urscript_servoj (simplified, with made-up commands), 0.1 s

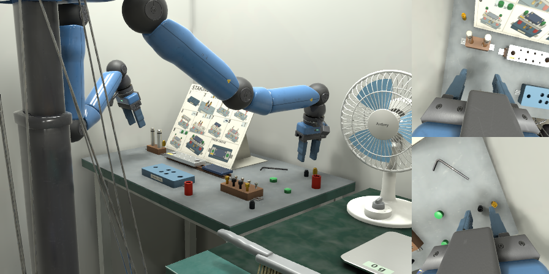R joints 9 45 47 10 -90 -84, 684 -271 71, 5 17 -98, 97 -26 0, 40. L joints 26 -11 139 9 -109 -21, 372 320 142, 35 0 -94, 1 -100 0, 61. Torso joints 685. Base. Camera -602 -1268 511, 62 75 -23, 77 -64 0
right: servoj([0.1547, 0.7849, 0.8152, 0.1734, -1.5783, -1.4590])
right: rq_move(147)
left: servoj([0.4508, -0.1966, 2.4300, 0.1600, -1.9093, -0.3660])
left: rq_move(90)
set_torso([0.685])
set_base([0.000, 0.000, 0.0000])

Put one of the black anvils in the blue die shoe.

right: servoj([0.1555, 0.7819, 0.7985, 0.1737, -1.5595, -1.4630])
left: servoj([0.4501, -0.1967, 2.4292, 0.1593, -1.9090, -0.3659])
set_base([0.000, 0.000, 0.0001])
